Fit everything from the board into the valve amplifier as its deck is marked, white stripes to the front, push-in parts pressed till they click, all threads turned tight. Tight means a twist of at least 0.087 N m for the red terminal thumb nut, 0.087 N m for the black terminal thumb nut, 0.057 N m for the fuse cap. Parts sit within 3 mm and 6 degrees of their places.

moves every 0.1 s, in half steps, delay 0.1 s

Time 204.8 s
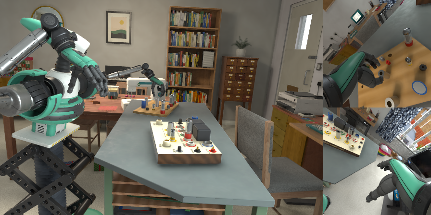C514 R442536439500600500599500485096t515488623i521606624m504606625r487607622l472604602e368544403 L496583677501600498403502523033t515478624i523429626m506430625r490460566l479461559e397555658

hold
L500500498
hold
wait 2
L500508502
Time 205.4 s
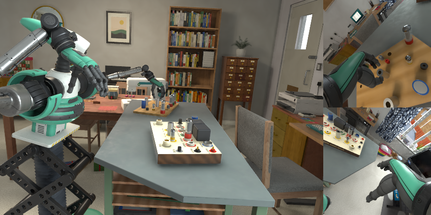C514 R442536439500600500599500485096t515488623i521606624m504606625r487607622l472604602e368544403 L496585677501600498403502523033t515478624i523429626m506430625r490460566l479461559e396556658

L500516502t500498501i500503500m500502501e498512498
L500522502t500492501i500505500m500507501e496510499
L502522500t500495500i500505500m500504500e496504499
L500518500t500493500i500506500m500506500
